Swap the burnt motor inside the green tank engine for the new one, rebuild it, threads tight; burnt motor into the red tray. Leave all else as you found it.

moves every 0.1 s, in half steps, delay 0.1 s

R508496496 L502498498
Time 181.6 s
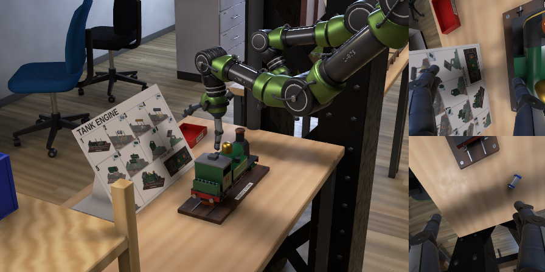C525 R560685695500600500431500572126t500425646i512574647m488574647e616600663 L496685658467588534561548437126t500575645i512426647m488426647e565629587

R508490496e498488502 L502492498
R508476496e500476502 L502478498e496474504
R508458494e502466500 L504460498e496458504
R508446494e502458498 L504446498e496446504
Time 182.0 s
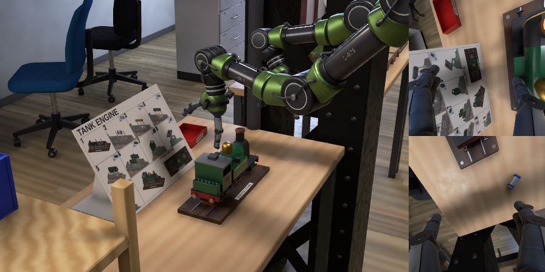C525 R559683695500600500431500572126t500425646i512574647m488574647e616599663 L496683658467588534561548437126t500575645i512426647m488426647e565628587

R508442494e502454500 L504444498e496442504
R508452494e496442504 L504454498e496446506
R508468494e494452506 L502472500e496462506
Re494470504 L502488500
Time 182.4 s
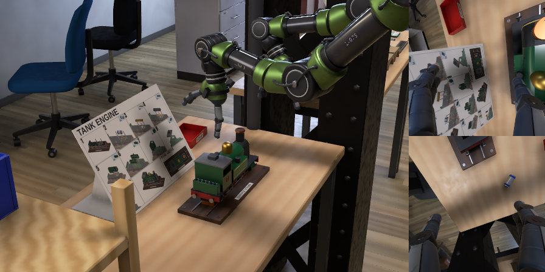C525 R559675695500600500431500572126t500425646i512574647m488574647e617592663 L497675658467588534561548437126t500575645i512426647m488426647e565620587

hold
hold
hold
hold
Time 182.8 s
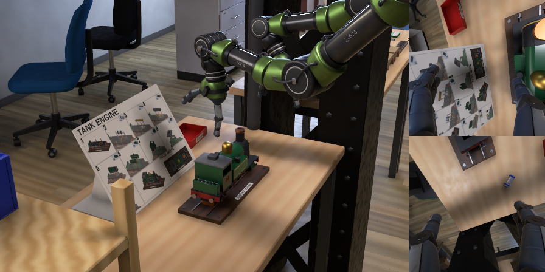C525 R559674695500600500431500572126t500425646i512574647m488574647e616589663 L496674658467588534561548437126t500575645i512426647m488426647e565618587

R504496492500512500500t500502500i500498500m500498500 L506496494498524498500t500497500i500503500m500503500
R504496492500514500500t500511500i500489500m500489500e506502500 L507494490496544498500t500489500i500511500m500511500
R504496492500512500500t500512500i500488500m500488500e506504500 L505494490496542498500t500488500i500512500m500512500
Rt500511499i500489499m500489499e506508498 Lt500489500i500511500m500511500
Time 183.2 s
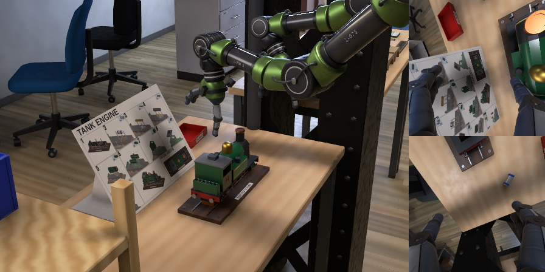C525 R559674694500600500435500576117t500432646i512567647m488567647e616588664 L497673657474589538551546427118t500568646i512433647m488433647e564618587

Rt500510499i500490499m500490499 L504496498498508500500t500489500i500511500m500511500
Rt500511500i500489500m500489500 Lt500489500i500511500m500511500
R508494496t500512500i500488500m500488500 L504498500t500489500i500511500m500511500
Rt500513500i500487500m500487500 Lt500489500i500511500m500511500
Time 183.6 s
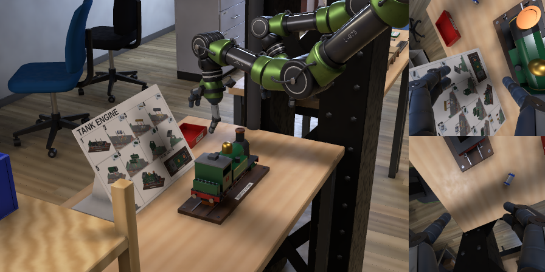C525 R559674694501600500436501577091t500445645i512553647m488553647e617589663 L497673657476589539546545424090t500554646i512447647m488447647e564618587

Rt500512500i500488500m500488500 Lt500489500i500511500m500511500
Rt500512500i500488500m500488500 Lt500489500i500511500m500511500
Rt500512500i500488500m500488500 Lt500489500i500512500m500512500
Rt500512500i500489500m500489500 Lt500489500i500512500m500512500
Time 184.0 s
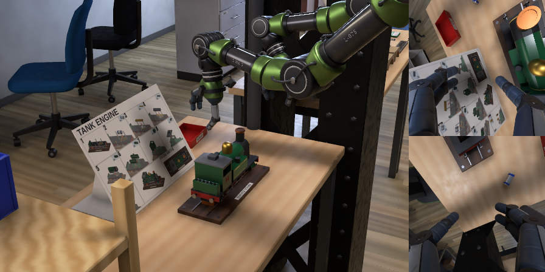C525 R559674694501600500436501577061t500460646i512539647m488539647e617590663 L497673657476589539546545424065t500541646i512460647m488460647e564617587

Rt500510498i500492499m500492499 Lt500488500i500512500m500512500
Rt500502500i500498500m500498500 L504496498t500489498i500508499m500508499
Rt500508498i500494499m500494499 Lt500497500i500503500m500503500
Rt500519495i500485497m500485497 Lt500490497i500508498m500508498
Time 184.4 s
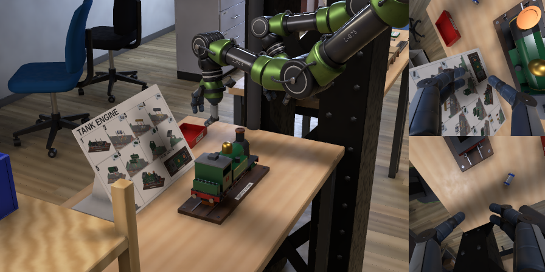C525 R559674694501600500436501577043t500470645i512530646m488530646e617590663 L497673657476589539546545424039t500528645i512472647m488472647e564617587

Rt500505500i500496500m500496500 L504496498t500501500i500501500m500501500
Rt500493502i500504501m500504501
hold
Ri500505501m500505501 Lt500502501
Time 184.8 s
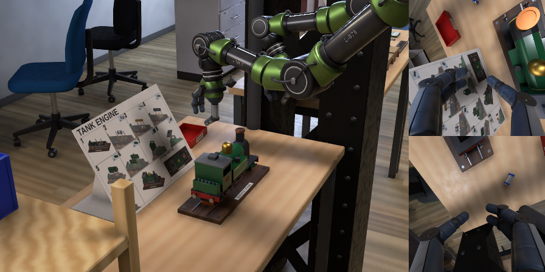C525 R559674694501600500436501577034t500475645i512526646m488526646e617590663 L498673657476589539546545424036t500527645i512474646m488474646e564618587

R504498498504504502500 L504498498500504500500
R492504506512516505500 L504496494498524498500
R477510515524536509500 L507496490494548498500
R465512518533568514500 L509492488490580497500
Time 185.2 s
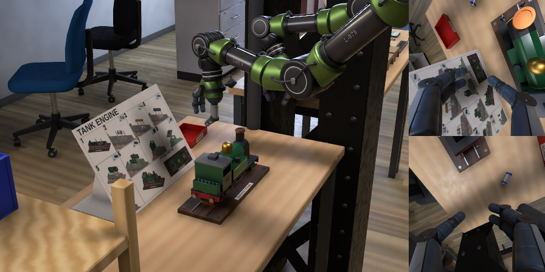C525 R558675695499600504440497580041t500470645i512529647m488529647e618592663 L498673657480590540540544420038t500529646i512474646m488474646e564618587

R463510512539596516500 L511492485486602497500
R472504493531614516500 L513492483484618499500
R486494471521622515500 L515490483484622503500
R499486446505622514500 L517490485484624505500
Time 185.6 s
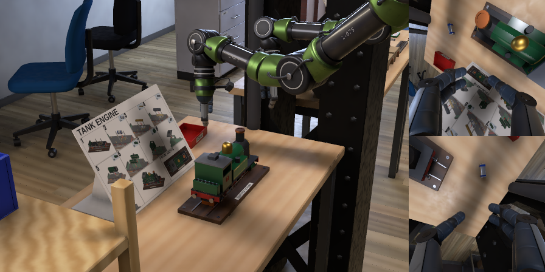C525 R551676697500597525493475597042t500470645i512529647m488529647e623604657 L500672654505593537487537408038t500529646i512473646m488473646e561615588

R508480426491618516500 L517490485485624509500
R515474409477610515500 L519492485487626511500
R515472403473606515500 L519492485489626513500
R507474410479610511500 L519492485491624516500
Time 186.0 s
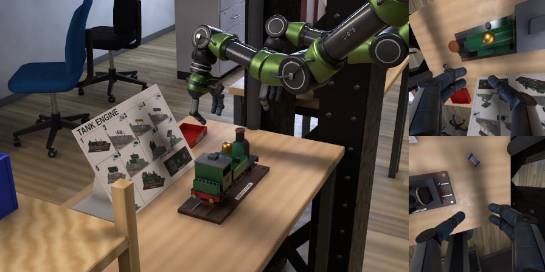C525 R552673684508598517559482579042t500470645i512529647m488529647e633618648 L503671651522596518425529441038t500529646i512473646m488473646e563615589

R498482426488616505500 L519492485495622518500
R489488441496618500500 L519492485499616518500
R487490451498610498500 L517492487501606516500
R486492463500590496500 L513494489501584512500
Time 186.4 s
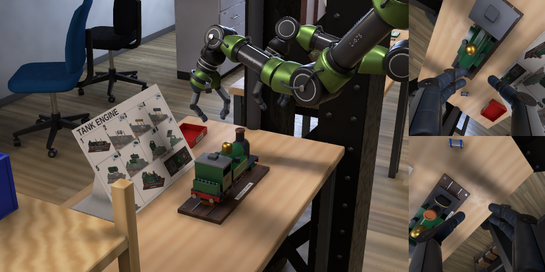C525 R551670672512599503596488524042t500470645i512529647m488529647e640626640 L506670649519598499402519506038t500529646i512473646m488473646e569622585

R491494476500564498500 L509496490502560508500
R497502488500536498500 L506502494502534504500
R500508494 L504508496
R502508498 L504508500
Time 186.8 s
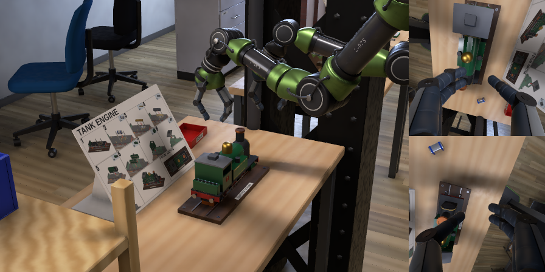C525 R549670667513599498598486487042t500470645i512529647m488529647e639627636 L506670647513599495409514540038t500529646i512473646m488473646e573626580

R504506498 L504506500
hold
hold
hold
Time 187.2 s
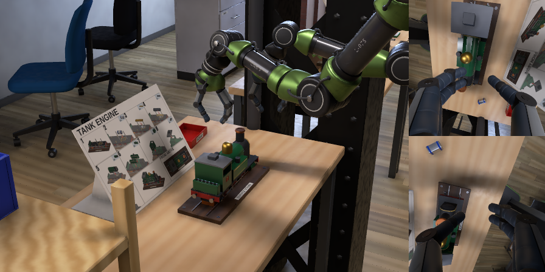C525 R549671667514599498598486487042t500470645i512529647m488529647e640627636 L507671647513599495410514540038t500529646i512473646m488473646e573627580

R502498500
hold
B502499505
B506498519
B511497537
B515496552
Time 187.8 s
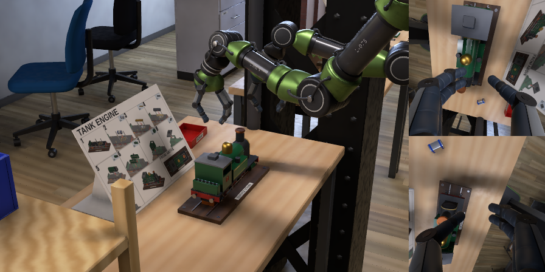C525 R547671666513599498598486489042t500470645i512529647m488529647e638627636 L505671645513599495409514538038t500529646i512473646m488473646e572627579

B519495561
B520494565
B519494562
B516495553
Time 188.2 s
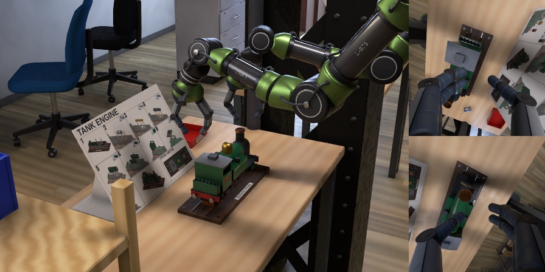C525 R527671652514599501599486506042t500470645i512529647m488529647e622627638 L489671624514599497404514522038t500529646i512473646m488473646e567626570

B512497539
B506499522
hold
hold
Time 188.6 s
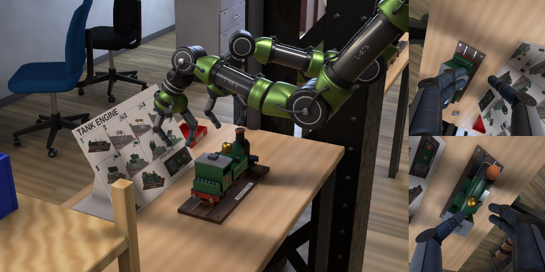C525 R515671639514599502597486518042t500470645i512529647m488529647e611627637 L481671607514599499402514511038t500529646i512473646m488473646e565627563

hold
L502498502
hold
hold
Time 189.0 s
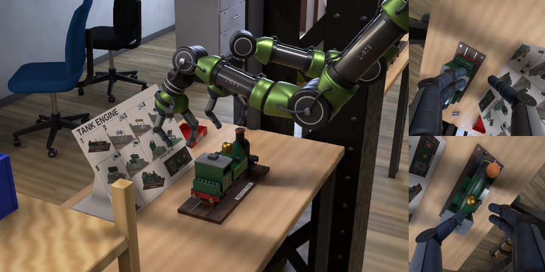C525 R516671639513599502597486518042t500470645i512529647m488529647e611627637 L481671607514599499402514510038t500529646i512473646m488473646e565627563

hold
hold
hold
R504516500500502500500
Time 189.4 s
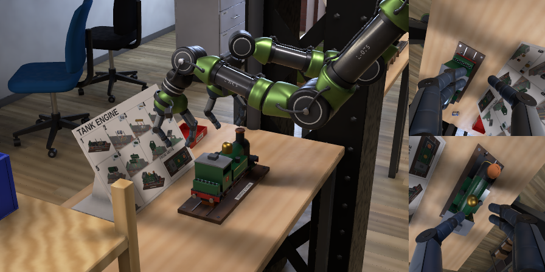C525 R515671639514599502597486518042t500470645i512529647m488529647e611627637 L481671607514599499402514510038t500529646i512473646m488473646e565627563

R502536500500504500500
R500546502500506500500
R500542500500506500500
R502532500
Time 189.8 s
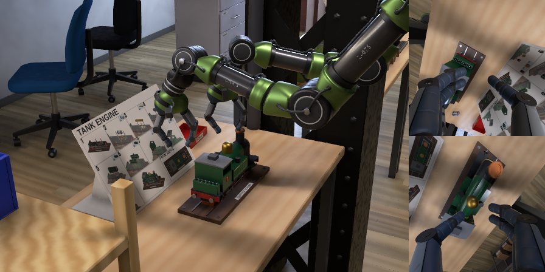C525 R515676639514599502598486516042t500470645i512529647m488529647e611627637 L481671607514599499402514510038t500529646i512473646m488473646e565627563

R504522500
R504512500
hold
hold
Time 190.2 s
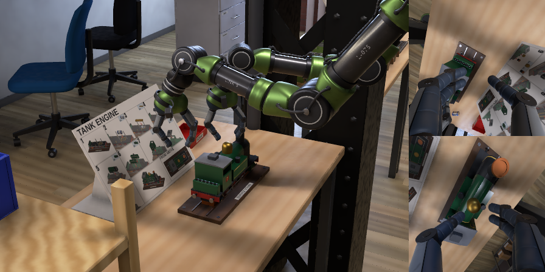C525 R515681639514599502598486514042t500470645i512529647m488529647e612627637 L481671607514599499402514510038t500529646i512473646m488473646e565627563

R502500500
hold
hold
R504498500
R504500500
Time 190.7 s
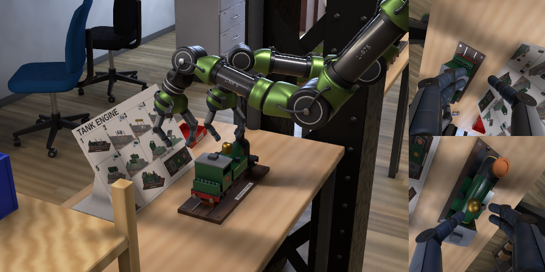C525 R515681639514599502598486514042t500470645i512529647m488529647e612627637 L481671607514599499402514510038t500529646i512473646m488473646e565627563

R502508500
R500518500
R500528500
R500536500
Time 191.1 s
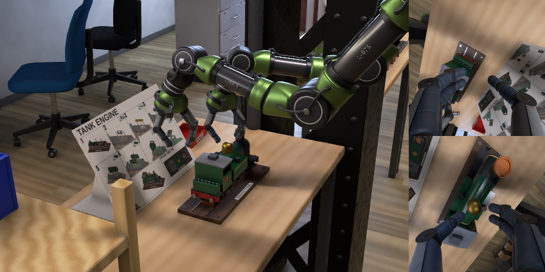C525 R515683639514599502598486514042t500470645i512529647m488529647e611627637 L481671607514599499402514510038t500529646i512473646m488473646e565627563

R502532500
R502526500
R502518500
R502512500
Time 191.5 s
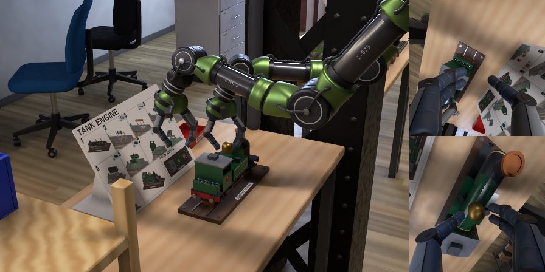C525 R515689639514599502598486514042t500470645i512529647m488529647e611627637 L481671607514599499402514510038t500529646i512473646m488473646e565627563

hold
R504502500
hold
hold
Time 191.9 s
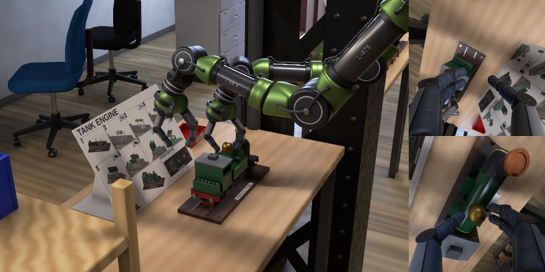C525 R515690639514599502598486514042t500470645i512529647m488529647e611627637 L481671607514599499402514510038t500529646i512473646m488473646e565627563

R502498500
Rt500504500i500496500m500496500
Rt500512500i500488500m500488500
R502500500t500506500i500495500m500495500
Rt500508498i500493498m500493498
R504502500t500517493i500487495m500487495
